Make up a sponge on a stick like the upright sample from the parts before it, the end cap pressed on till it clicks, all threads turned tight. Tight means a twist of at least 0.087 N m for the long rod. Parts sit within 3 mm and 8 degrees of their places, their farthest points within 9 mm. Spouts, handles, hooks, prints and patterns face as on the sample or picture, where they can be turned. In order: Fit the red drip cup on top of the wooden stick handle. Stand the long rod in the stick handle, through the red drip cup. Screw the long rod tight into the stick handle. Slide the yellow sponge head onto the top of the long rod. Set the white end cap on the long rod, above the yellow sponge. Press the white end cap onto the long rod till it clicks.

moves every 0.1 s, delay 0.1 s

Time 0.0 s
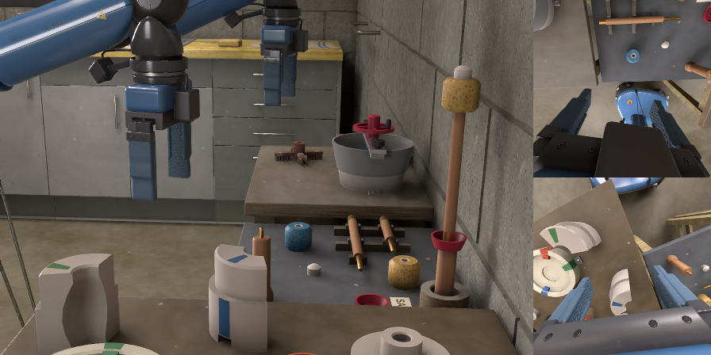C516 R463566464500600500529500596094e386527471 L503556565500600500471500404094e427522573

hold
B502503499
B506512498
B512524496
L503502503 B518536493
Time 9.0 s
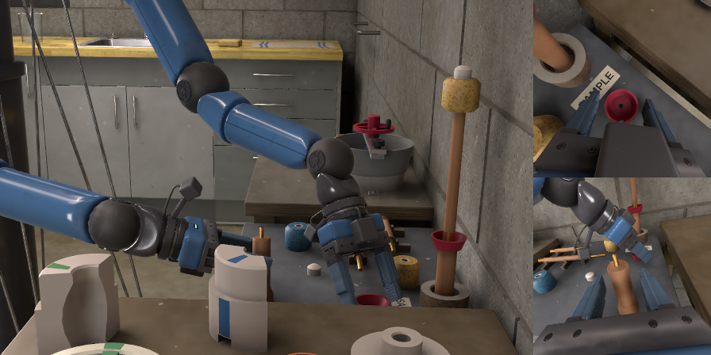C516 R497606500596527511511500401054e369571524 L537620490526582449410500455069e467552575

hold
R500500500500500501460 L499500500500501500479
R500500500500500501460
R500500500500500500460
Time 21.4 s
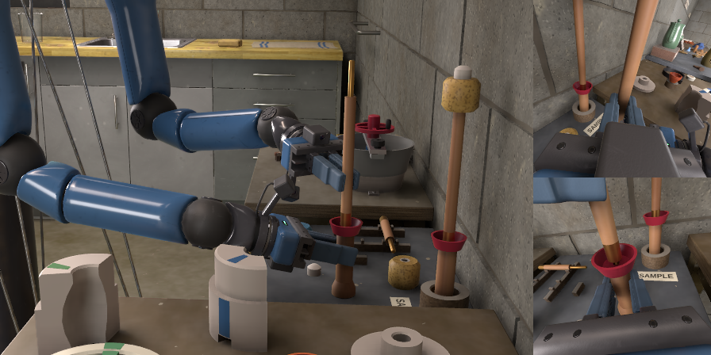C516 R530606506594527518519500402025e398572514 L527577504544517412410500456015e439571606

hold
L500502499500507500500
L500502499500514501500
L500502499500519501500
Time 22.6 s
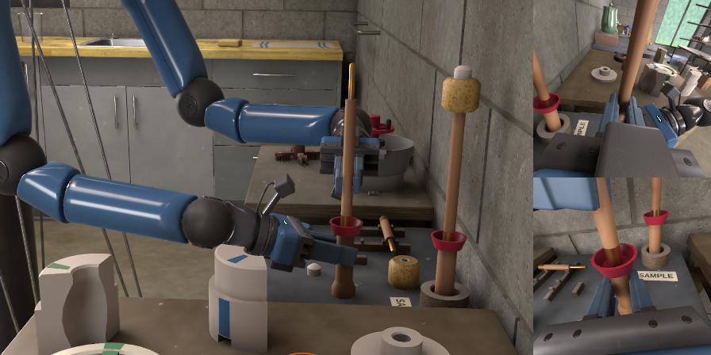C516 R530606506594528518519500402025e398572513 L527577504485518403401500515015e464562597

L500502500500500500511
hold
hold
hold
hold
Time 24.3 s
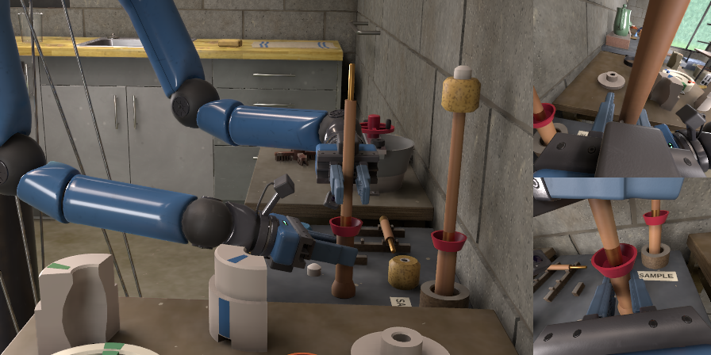C516 R530606506594529519519500402025e399572513 L528578494499518402400500501026e461563594

L504500529500496500500
L503500528500496500500
L496500518499495500500
L488500504499495500500
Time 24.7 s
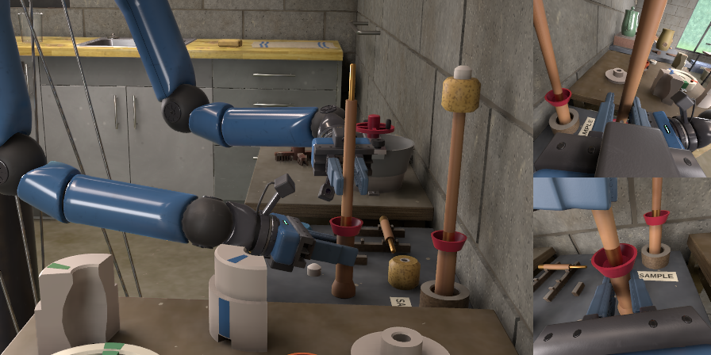C516 R530606506594528519519500402025e398572513 L528578504506518402400500494026e454567601

L492500487500496500500
L501500476500496500500
L505500471500496500500
L506500472500496500500
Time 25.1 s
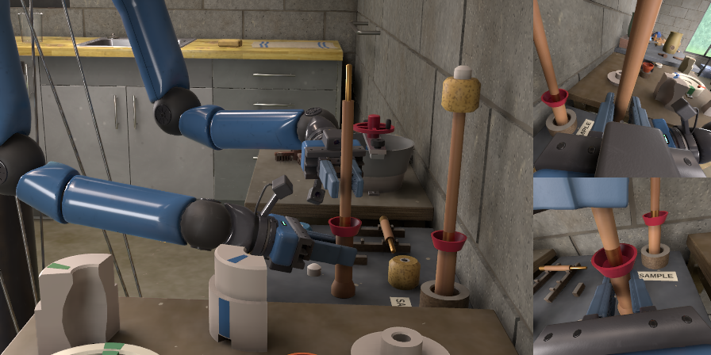C516 R529606506595526518519501402025e398572514 L526578498512518402401500488026e452567600

L510500483500496500500
L512500498500496500500
L508500514500496500500
L502500525500495500500
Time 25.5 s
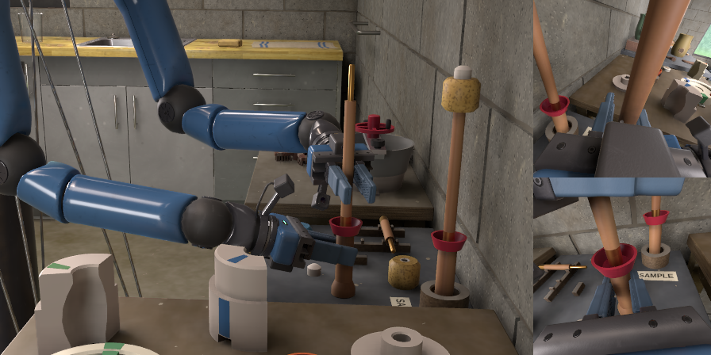C516 R530606506594528518519500402025e398572514 L530578493518518403402500482026e455566596

L499500530500495500500
L497500528500495500500
L492500516500496500500
L487500500500496500500
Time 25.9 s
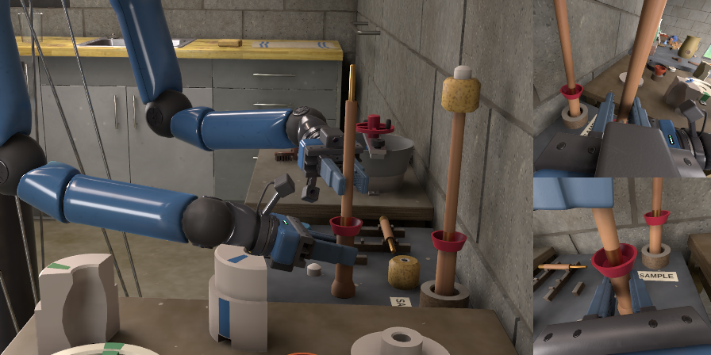C516 R530606506594528519519499402025e398572513 L529578504525518405403500474026e448569603

L495500486500496500500
L506501477500496500500
L511500473500496500500
L511500474500496500500
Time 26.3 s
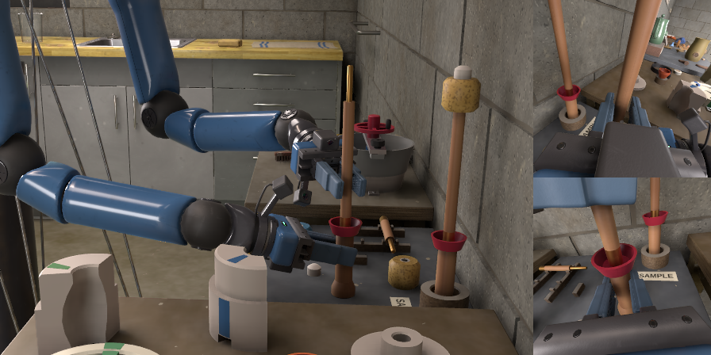C516 R529606506595526518519501402025e398572514 L528578498531518407405500468026e446569602

L513500486500496500500
L512500500500496500500
L505500515500495500500
L496500524500495500500
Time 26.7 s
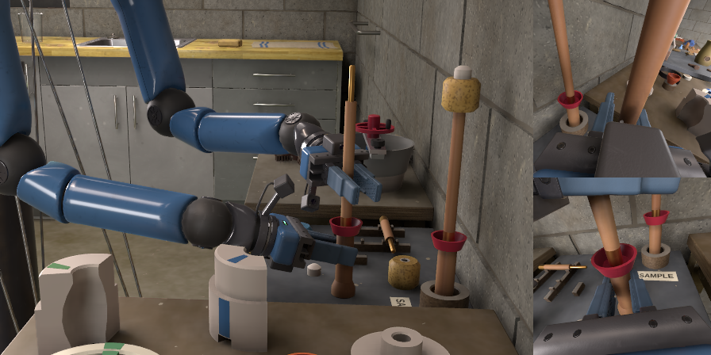C516 R530606506594528519519500402025e398572514 L533578494537518409407500462026e450568597

L492500529500495500500
L493500528500496500500
L497500517
L500500506500499500500
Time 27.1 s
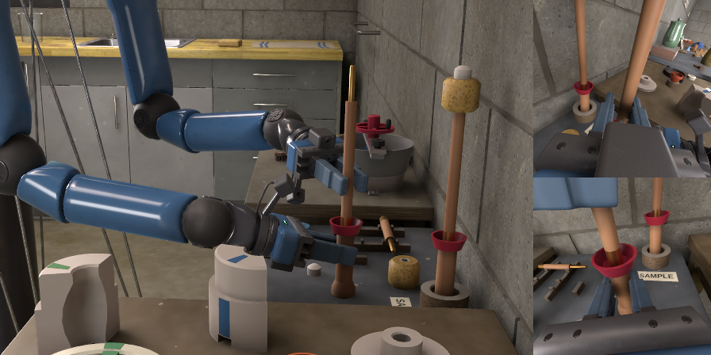C516 R530606507594528518520499402025e398572513 L529578505543518411410500457026e441571605

hold
hold
L494500498
L489500493
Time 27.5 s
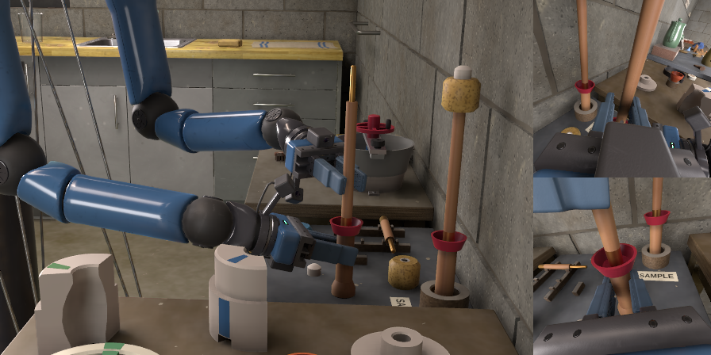C516 R530606506594528519520500402025e398572513 L529577505543518412410500456026e441571606

L497501484
L509500478
L513500474
L512500474
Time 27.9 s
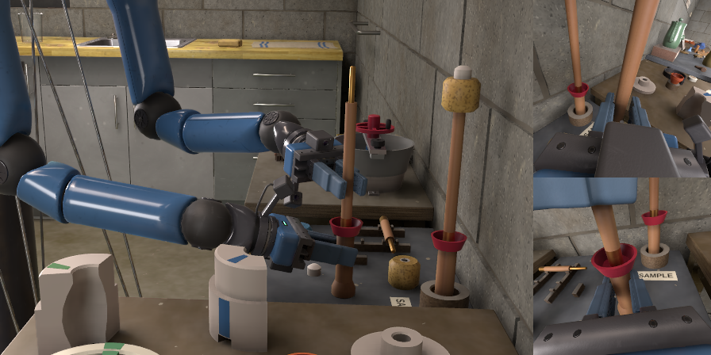C516 R530606506595527518519502402026e398572513 L529577498544518412410500455026e442570603

L509500486
L506500498500500500474
hold
L502500502
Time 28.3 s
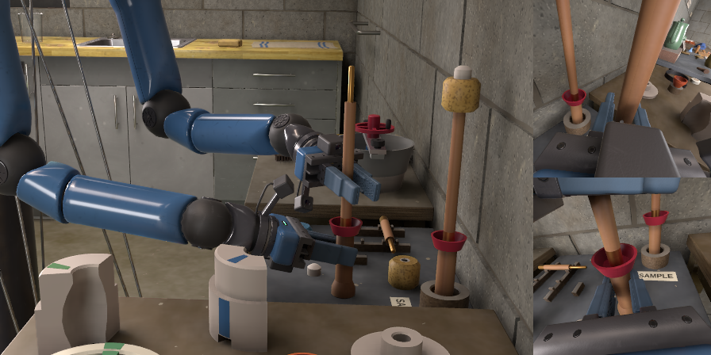C516 R530606506594527518519499402026e398572514 L533578494544518412410500456026e447568598

hold
hold
hold
L500501500501502500500
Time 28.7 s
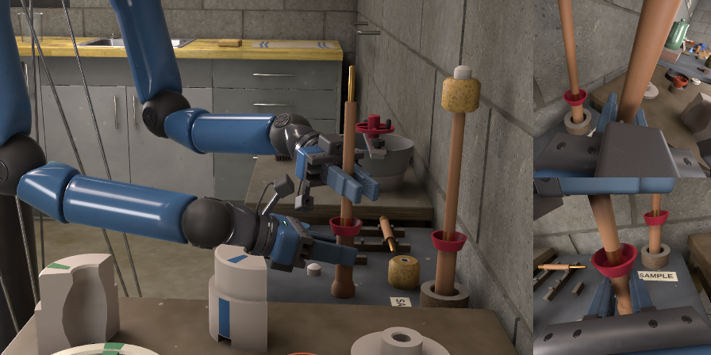C516 R530606506594528518519499402026e398572513 L533578494544518412410500456019e447568598

L497501499501508500500
L494501498501515500500
L490501497501522500500
L488501497501526500500
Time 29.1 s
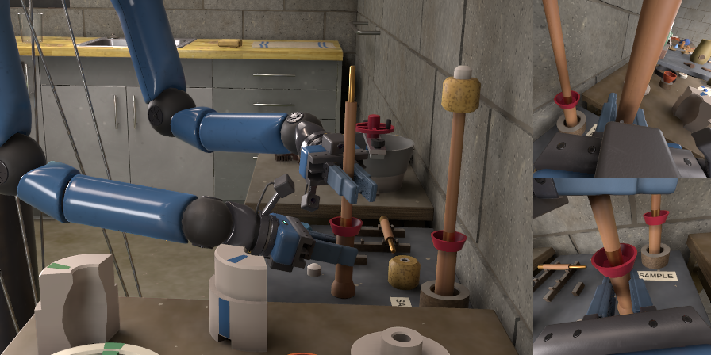C516 R530606506594528518519500402026e398572514 L531578493529518406405500470019e450568598

L489501498501524500500
L491501499500520500500
L494500500500512500500
hold
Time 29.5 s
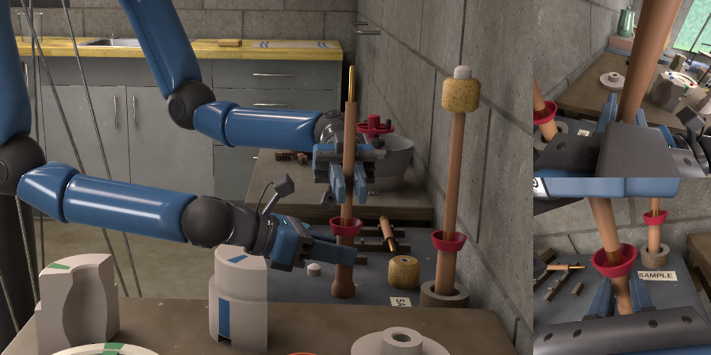C516 R530606506594528517518500402025e398572514 L527578492499518402400500501019e460563594

hold
hold
L500500500500501500510
L500501500500501500509
hold
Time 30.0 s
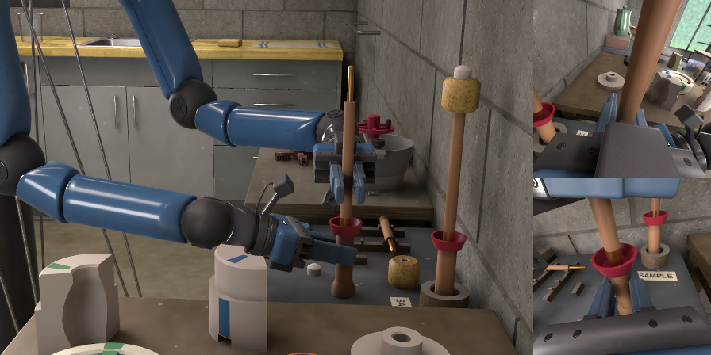C516 R530606506595527518518499402025e398572514 L526578492498518402400501502019e461563594

hold
hold
L501499500
hold
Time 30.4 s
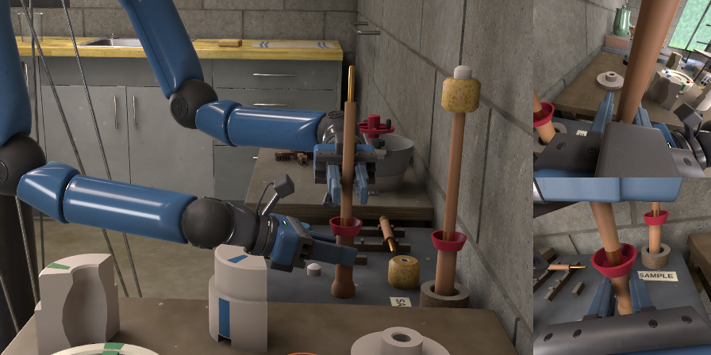C516 R530606506594528518519500402025e398572514 L526578492497518402400500503028e461563594

hold
hold
L500500507
L501501516
L502501531
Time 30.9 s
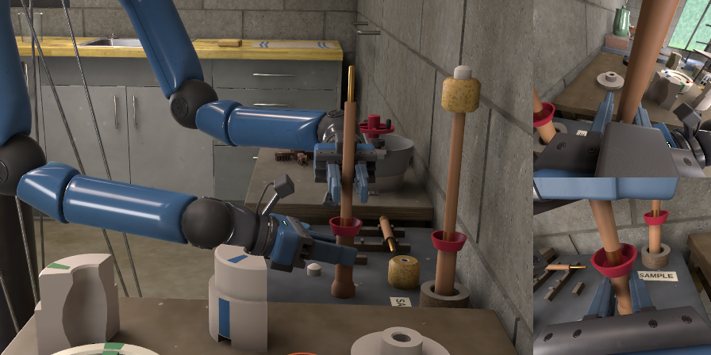C516 R530606506594528518519500402025e398572514 L526578494497518402400501503028e461563594

L504502543501500501537
L508509546503498501500
L514515542506495502500
L517519531510491503500
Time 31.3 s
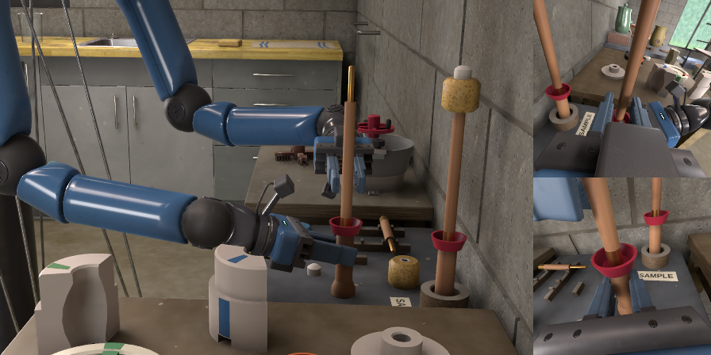C516 R530606506594528518519500402025e398572514 L528579511498520402400500502028e457566602

L518520518512489504500
L516520510513488504500
L515521507513487504500
L518526506516483505500
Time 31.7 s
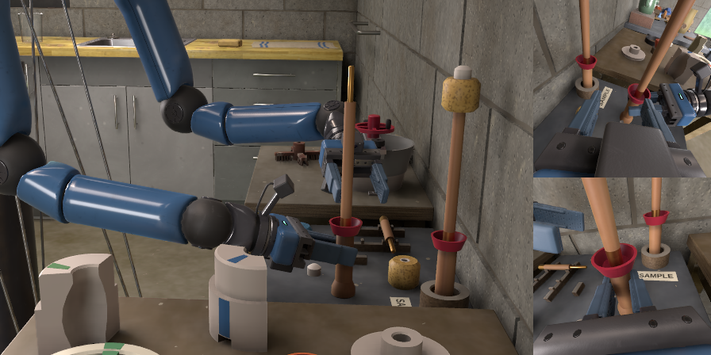C516 R530606506594527518519500402025e398572514 L536588521512537408401495486065e455567605

L522531504519478506500
L521534500519477505500
L518534497517479504500
L513525496512484502500
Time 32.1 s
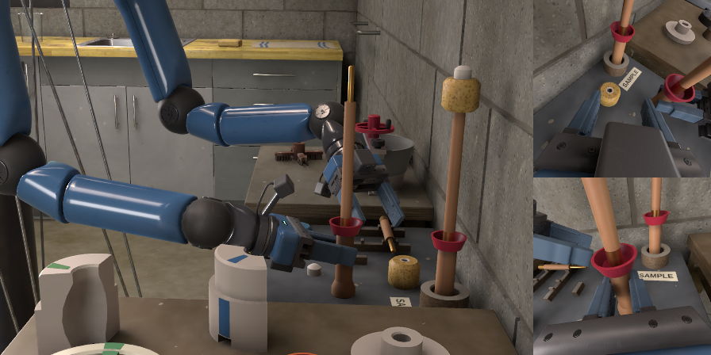C516 R530606506594527518519500402025e398572514 L544601522533560427411495456065e454567602

L507515496507490501500
L503508497
L501503499501499500500
hold
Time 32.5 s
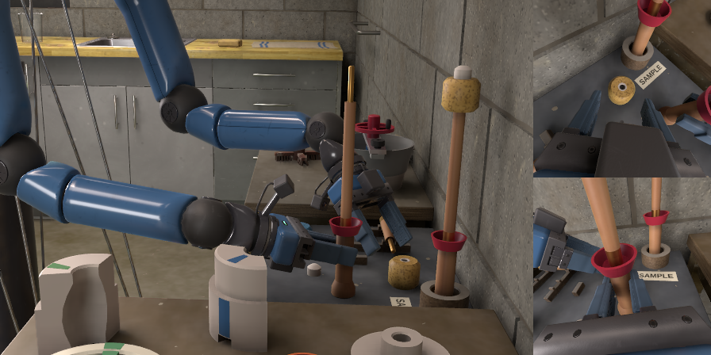C516 R530606506594527518519500402025e398572514 L548609521542569442419500441065e456566598

hold
L503504497
L506509493
L509514488
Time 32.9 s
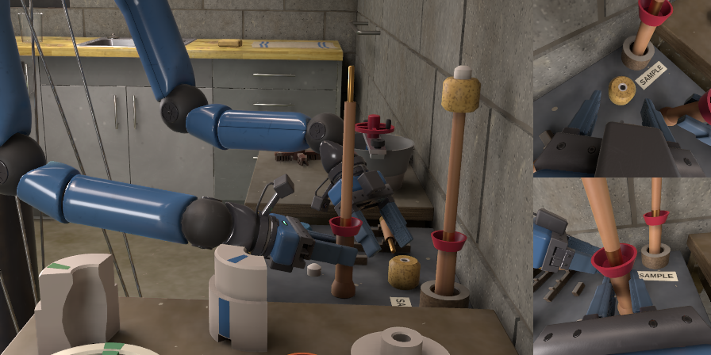C516 R530606506594527518519500402025e398572514 L549610520543569442419500441065e457565596

L511518485
L510516487
L507511491
L505508493
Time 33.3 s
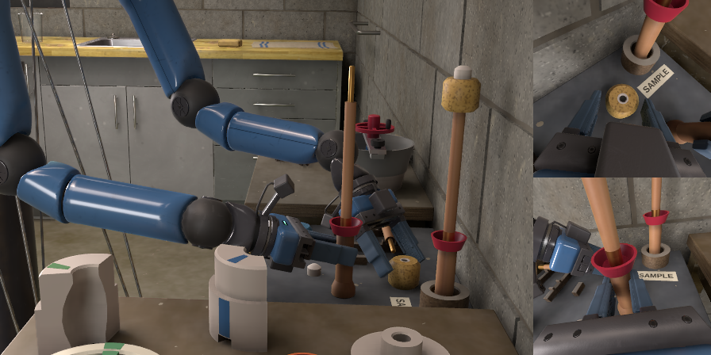C516 R530606506594528518519500402025e398572514 L553617514542569442419500441065e462562592

L504506495
L503503497
hold
hold
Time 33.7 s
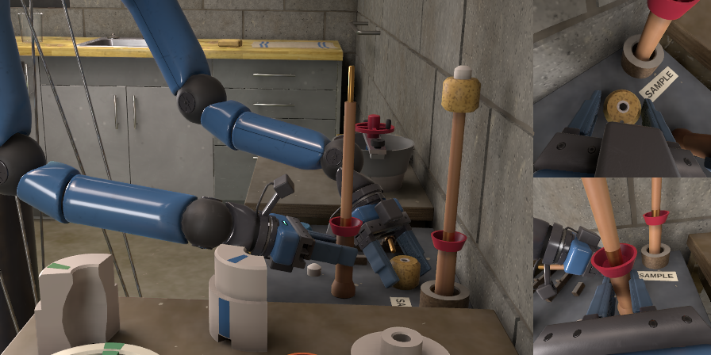C516 R530606506594528518519500402025e398572514 L555619512543569442419500441065e465559590

L500500500501500500475
hold
hold
hold
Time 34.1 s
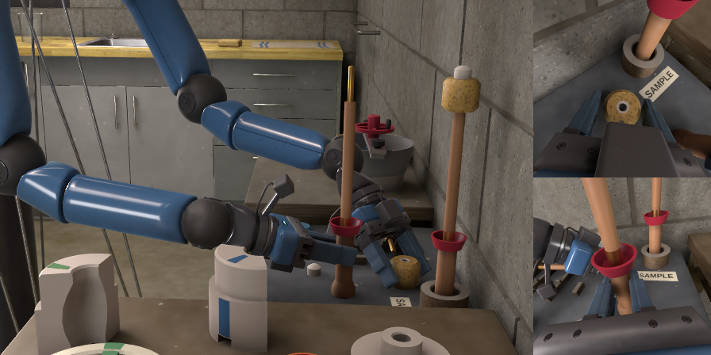C516 R530606506594527518519500402025e398572514 L554619512543570442419501441060e465559590

hold
hold
hold
hold
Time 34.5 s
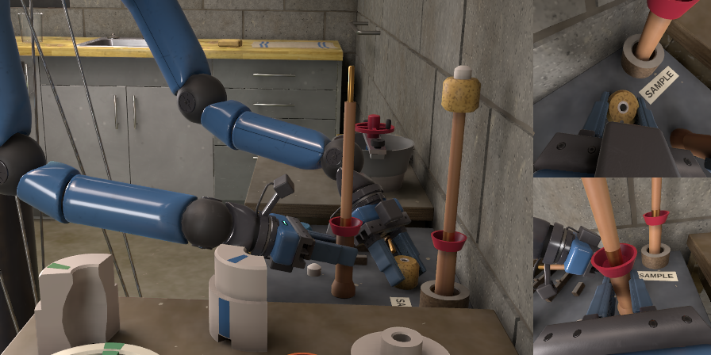C516 R530606506594527518519500402025e398572514 L554619512543570442419501441041e465559590

L500493500
L499483501
L493469503500499500500
L486457506500497500500
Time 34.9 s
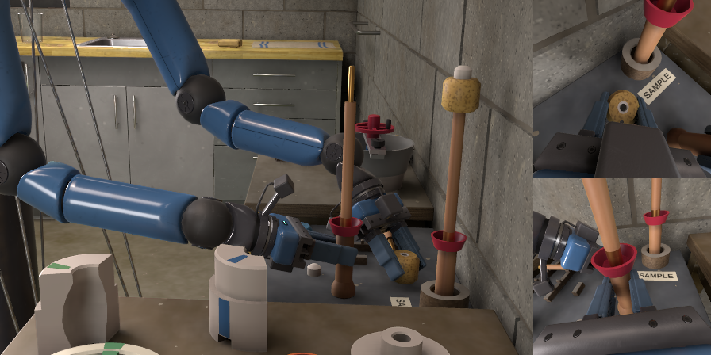C516 R530606506594527518519500402025e398572514 L554614513543570443419501441041e462561592

L482448509500496500500
L480444510500495500500
L479443510500493500500
L479443510500493501500
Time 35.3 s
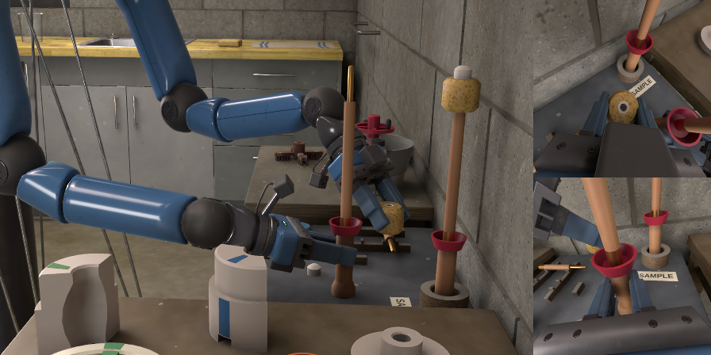C516 R530606506594527518519500402025e398572513 L545590517547570446424501435041e454566595

L480443509500493501500
L480443508500492500500
L480442506500493500500
L480441504500493500500
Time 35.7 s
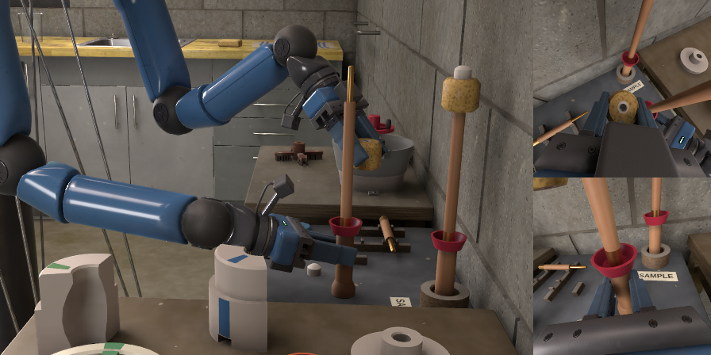C516 R530606506594527518519500402025e398572513 L537568521552570451431501428041e453566594

L481441499500493500500
L482442492500493500500
L486446481500493500500
L490452471500494500500
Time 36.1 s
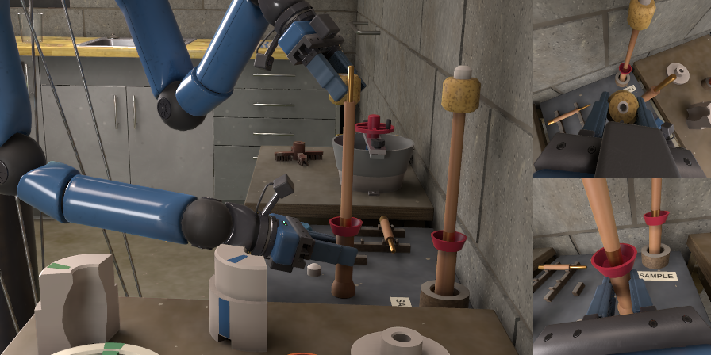C516 R530606506594527518519500402025e398572513 L528542521557570456439501421041e457561584

L497465467500496500500
L504478469
L509491478
L511500486
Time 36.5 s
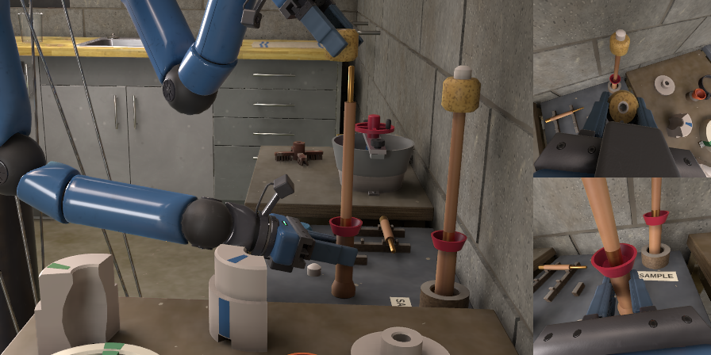C516 R530606506594527519519500402025e398572514 L527526506560570460444501417040e463549567

L508503494
hold
hold
hold
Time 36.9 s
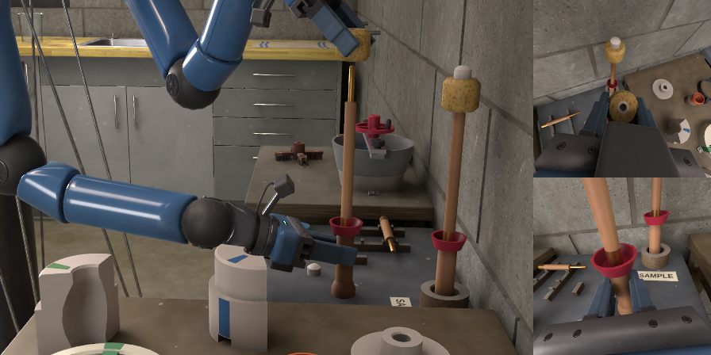C516 R530606506594528518519500402025e398572514 L529527504560570460444501417040e464548567

L501505500
L501510500
L501511500
L500509500
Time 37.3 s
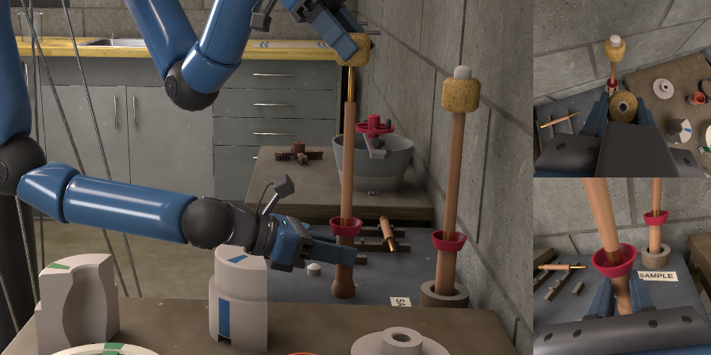C516 R530606506594528518519500402025e398572514 L529529504560569460444501417041e463549568

L500506500
hold
hold
hold
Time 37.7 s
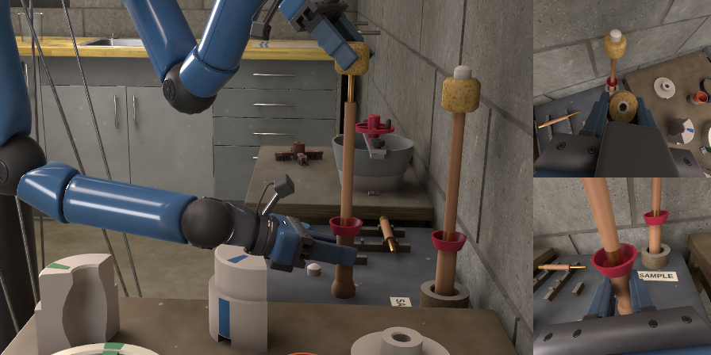C516 R530606506594527518519500402025e398572513 L529531504560569460444501417041e462551569

L501506499
L501513499
L500519500
L500522500
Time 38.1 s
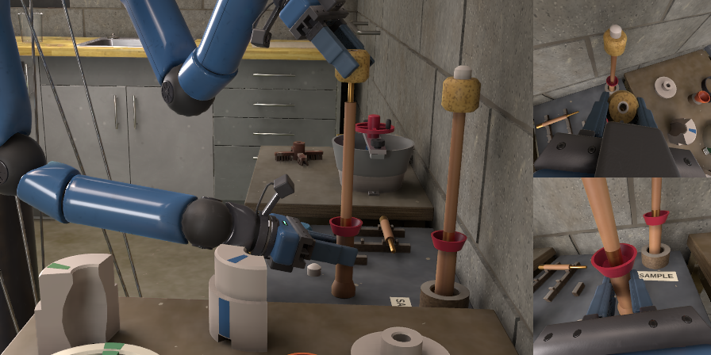C516 R530606506594527518519500402025e398572513 L529535504560569460444501417041e461552570

L500519500
L500513500500500500521
L500506500
L500503500
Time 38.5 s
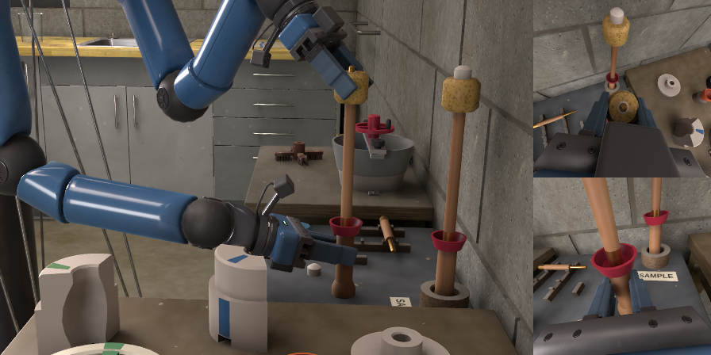C516 R530606506594527518519500402025e398572514 L529542504560569460444501417041e459555574

hold
hold
hold
hold
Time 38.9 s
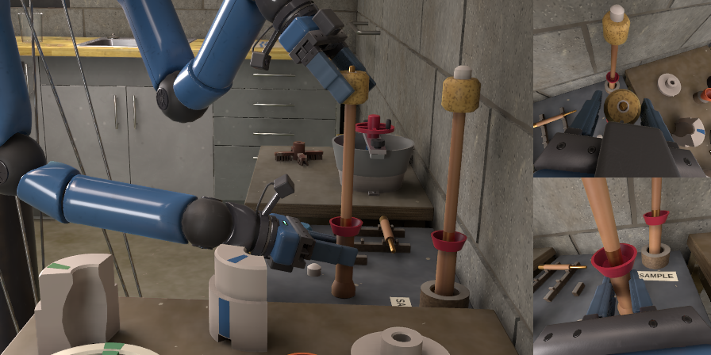C516 R530606506594527518519500402025e398572514 L529543504560569460444501417062e458556574

hold
L496495503
L491489507
L484486512
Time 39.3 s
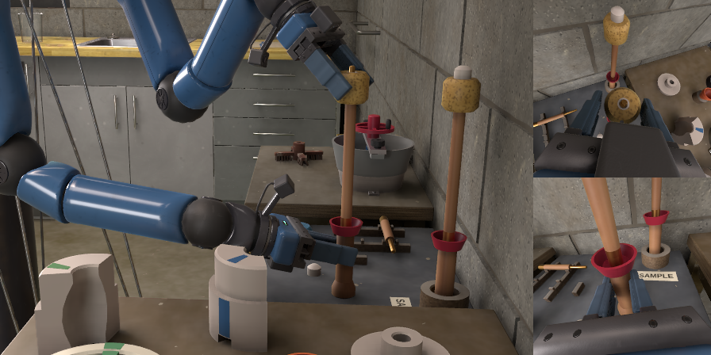C516 R530606506594528518519500402025e398572514 L528541505560569460444501417062e458556574

L479489516500500500477
L482508519
L486529521
L489544522
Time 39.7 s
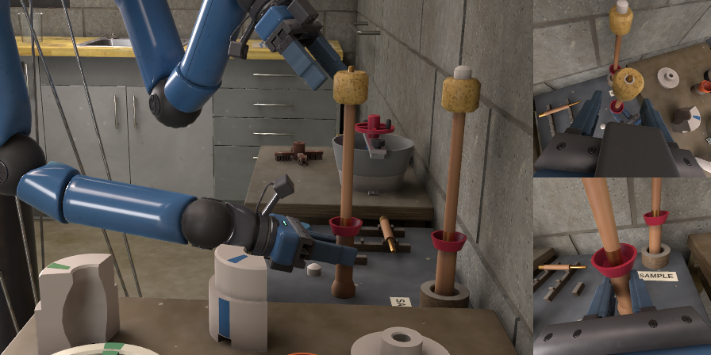C516 R530606506594527519519500402025e398572513 L519543514560569460444501417062e452561581

L490553522
L492558519
L493559516
L494560513
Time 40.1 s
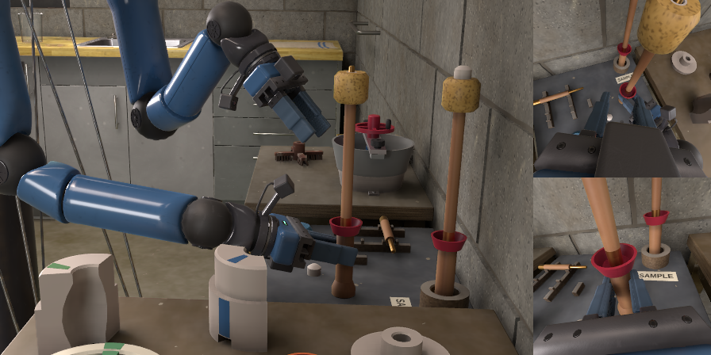C516 R530606506594527518519500402025e398572513 L515568522560569460444501417039e439570599

L495560511
L495560510
L496560508
L497556506499499501500
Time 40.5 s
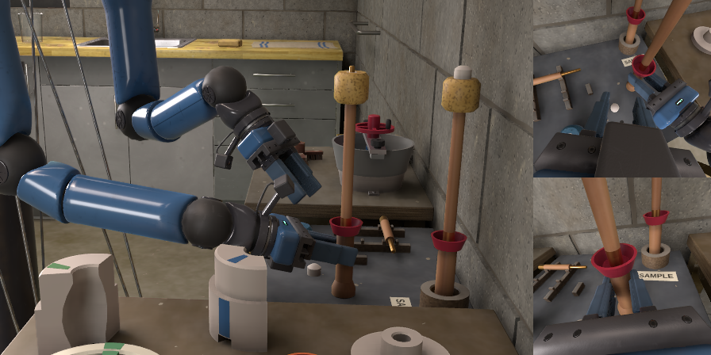C516 R530606506594528518519500402025e398572513 L513592526560569460444501417039e432572609

L497549505
L498536504500500500500
L499522503
L500510501
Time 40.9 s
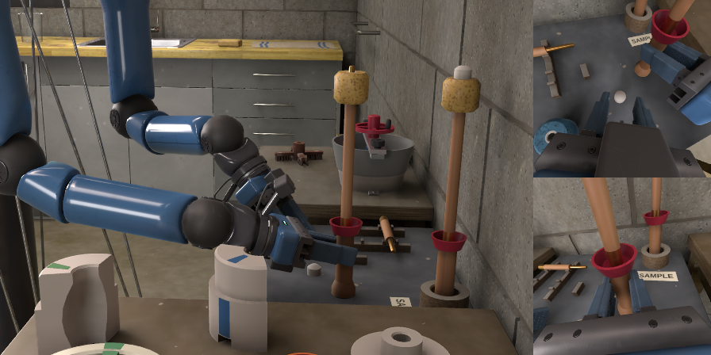C516 R530606506594527518519500402025e398572514 L512611528560569460445500417039e428573614

hold
hold
hold
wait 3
L501500499
